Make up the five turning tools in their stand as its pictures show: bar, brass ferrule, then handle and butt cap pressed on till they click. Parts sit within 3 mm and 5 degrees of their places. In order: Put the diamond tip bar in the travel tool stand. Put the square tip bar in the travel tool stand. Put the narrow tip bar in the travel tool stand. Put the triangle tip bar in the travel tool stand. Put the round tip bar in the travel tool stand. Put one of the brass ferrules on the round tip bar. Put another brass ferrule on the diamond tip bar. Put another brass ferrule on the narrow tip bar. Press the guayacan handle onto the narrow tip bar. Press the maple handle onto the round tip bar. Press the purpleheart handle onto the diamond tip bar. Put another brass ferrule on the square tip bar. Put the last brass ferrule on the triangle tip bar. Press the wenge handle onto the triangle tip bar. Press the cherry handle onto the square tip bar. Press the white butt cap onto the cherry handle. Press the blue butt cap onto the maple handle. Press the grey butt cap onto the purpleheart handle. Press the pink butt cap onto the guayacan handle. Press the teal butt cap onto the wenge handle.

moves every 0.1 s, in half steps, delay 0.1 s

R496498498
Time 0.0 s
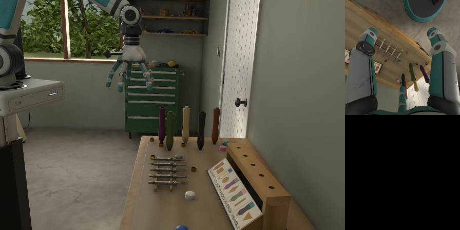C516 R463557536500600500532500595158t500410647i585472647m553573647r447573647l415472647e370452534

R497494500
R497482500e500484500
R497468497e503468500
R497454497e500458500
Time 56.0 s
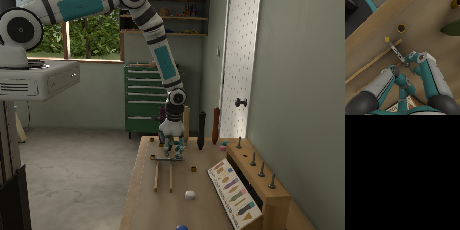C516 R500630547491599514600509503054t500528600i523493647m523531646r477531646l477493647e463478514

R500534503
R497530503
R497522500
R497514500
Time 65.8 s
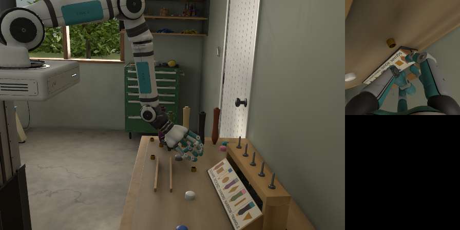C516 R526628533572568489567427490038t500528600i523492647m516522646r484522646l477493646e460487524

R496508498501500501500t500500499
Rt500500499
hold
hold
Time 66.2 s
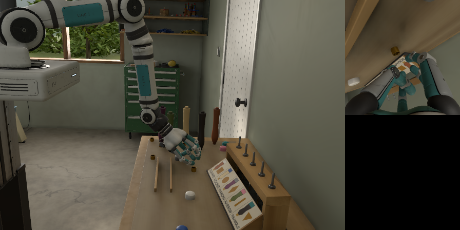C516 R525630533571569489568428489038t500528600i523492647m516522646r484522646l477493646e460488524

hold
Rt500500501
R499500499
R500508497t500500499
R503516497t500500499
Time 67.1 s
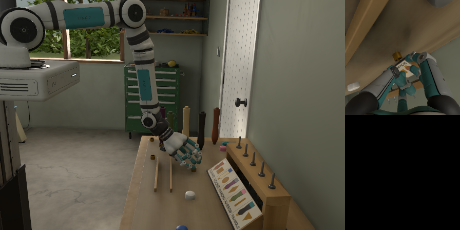C516 R526636533571569489568428489038t500528600i523492647m516522646r484522646l477493646e461494525

R499512499t500500501
R499504499
Rt500500499
hold
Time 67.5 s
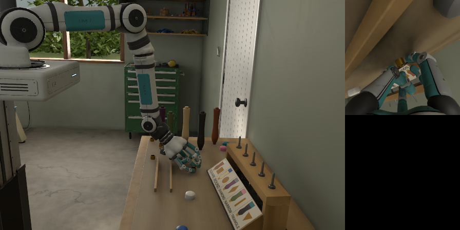C516 R526639533571569489568428489038t500528600i523492647m516522646r484522646l477493646e462496525

hold
hold
Rt500500501i497501500l503501500
hold
Rt500500499i497501500l503501500
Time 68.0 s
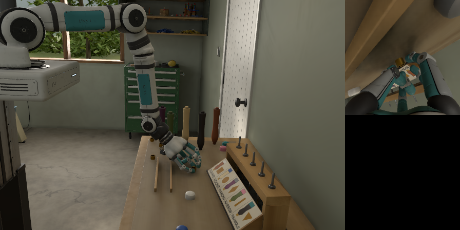C516 R526639533571569489568428489038t500528601i521493647m516522646r484522646l479493647e462496525

Rt500500499i497501500l503501500
Ri497501500l503501500
Ri497501500l503501500
Ri497501500l503501500
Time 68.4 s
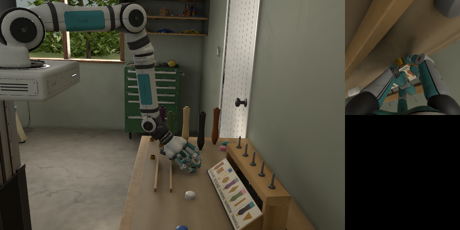C516 R526639533571569489568428489038t500528600i518494647m516522646r484522646l482494647e462496525

Rt500500502i497501500l503501500
Rt500500501i497501500l503501500
Ri497501500l504500500
Rt500500499
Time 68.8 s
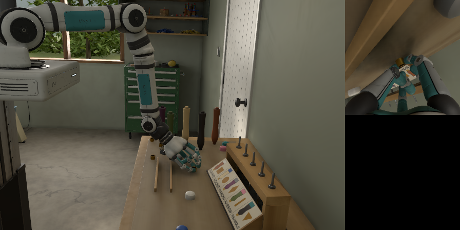C516 R526639533571569489568428489038t500528601i517495648m516522646r484522646l483495648e462496525

Ri496500499
Ri494500498l506499498
R499490499i493500497l507499497
R500480497
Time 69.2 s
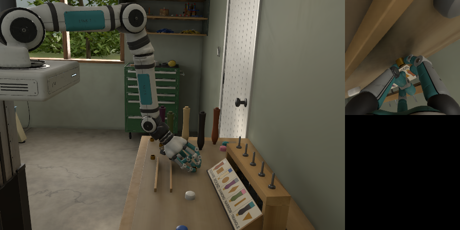C516 R526638533571569489568428489038t500528600i517495648m516522646r484522646l484494648e462496525

R509460492
R522442482500498500500
R542426466500496500500
R561418454500494500500
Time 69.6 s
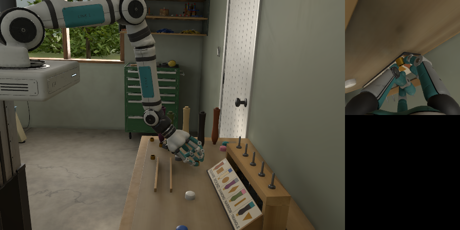C516 R531627530571569490569428490038t500528600i517495648m516522646r484522646l484494648e463486520

R574414445500492500500
R583414440500490500500
R587412438500490500500
R587412438500490500500
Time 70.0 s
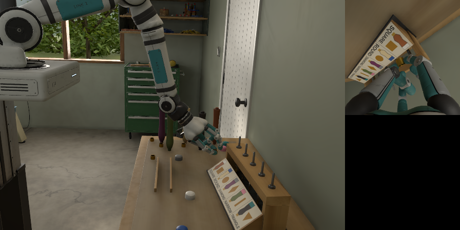C516 R549609518572570495569428495038t500528600i517495648m516522646r484522646l484494648e465472504

R583414440500490500500
R577420442500490500500
R561444454
R542472466500496500500
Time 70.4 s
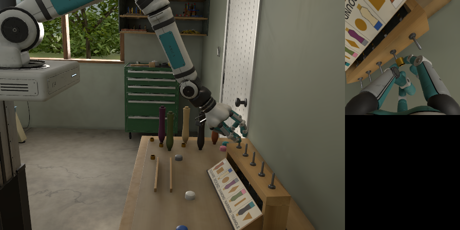C516 R566593506572570500570428500038t500528600i517495648m516522646r484522646l484494648e466465492

R523494481
R510502490500498497500
R500504497
hold
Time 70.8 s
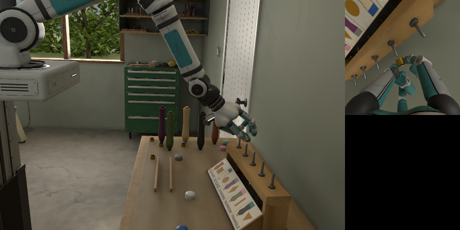C516 R569594504572569501569428501038t500528600i517495648m516522646r484522646l484494648e467466490

hold
hold
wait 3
R497502497499500496500
R497506497496500493500
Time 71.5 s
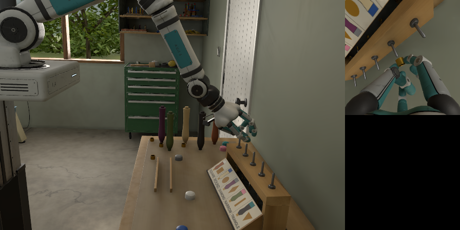C516 R569594504573568500568427501038t500528600i517495648m516522646r484522646l484494648e467467491

R496514498496500493500
R496522498497500494500
R497530497
R499532496
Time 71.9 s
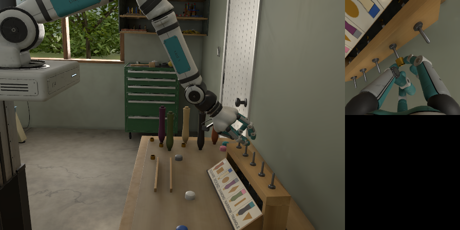C516 R569599504576566499566425503038t500528600i517495648m516522646r484522646l484494648e469471492

R497530497
R497526497
R497518497
R497508497
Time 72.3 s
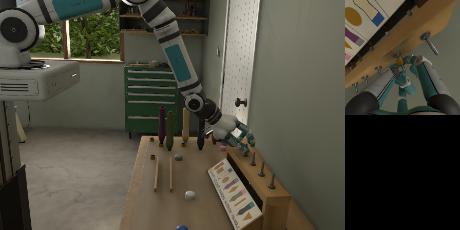C516 R569605504576565499565424503038t500528600i517495648m516522646r484522646l484494648e471476492

R497502497
hold
R499498499
hold
Ri503499500l497499500
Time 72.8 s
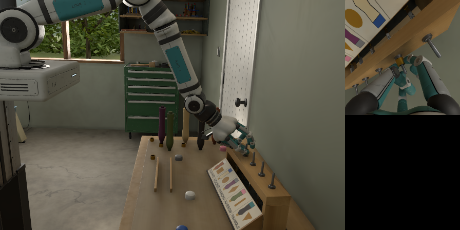C516 R569605504576565499565424503038t500528600i517495648m516522646r484522646l484494648e471476492

hold
Ri503499500l497499500
Ri504499500l496499500
hold
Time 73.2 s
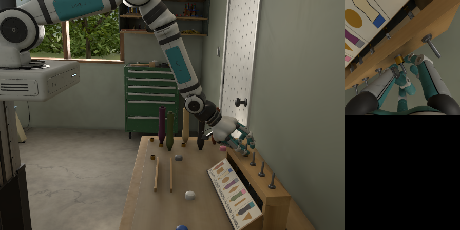C516 R569605504576565499565424503038t500528600i520494648m516522646r484522646l481493648e471476492

Ri503499500l497499500
Rl497500499
Rt500500501i502499499
hold
